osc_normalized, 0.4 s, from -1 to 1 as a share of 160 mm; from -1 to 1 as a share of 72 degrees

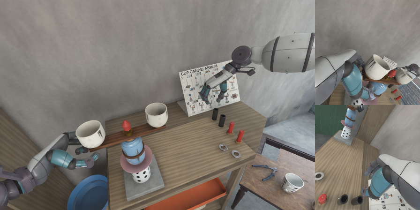R 755 -445 181, 0 0 -100, 58 82 0, 40, tips 21 28 153, 34 89 155, 9 88 154. L 749 165 291, -25 -90 -37, -96 27 -1, 36, tips 23 -19 142, 23 -97 143, 9 -54 93. Camera 374 142 652, 69 -41 -59, -57 -81 -10

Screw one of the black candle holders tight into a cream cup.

[0.034, -0.267, -0.160, 0.002, 0.001, 0.091, 0.32, 0.000, 0.000, 0.000, 0.000, 0.000, 0.000, 0.000, 0.000, 0.000, 0.000, -0.001, 0.000, 0.000, 0.000, 0.000, 0.39, 0.000, 0.000, 0.000, 0.000, 0.000, 0.000, 0.000, 0.000, 0.000]
